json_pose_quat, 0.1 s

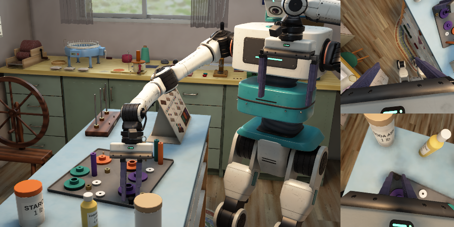R 690 -186 784, 31 21 -93, 56 -83 0, 31. L 410 161 1101, 0 0 -100, 0 -100 0, 128. Base. Camera 1489 536 1419, -77 -55 -32, -59 81 1
{"right": {"position": [0.690, -0.186, 0.784], "rotation": [0.058, -0.939, -0.284, -0.182], "gripper": 0.031}, "left": {"position": [0.410, 0.161, 1.101], "rotation": [0.000, 1.000, 0.001, 0.000], "gripper": 0.128}, "base": [0.000, 0.000, 0.000]}

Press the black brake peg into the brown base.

{"right": {"position": [0.690, -0.187, 0.782]}}
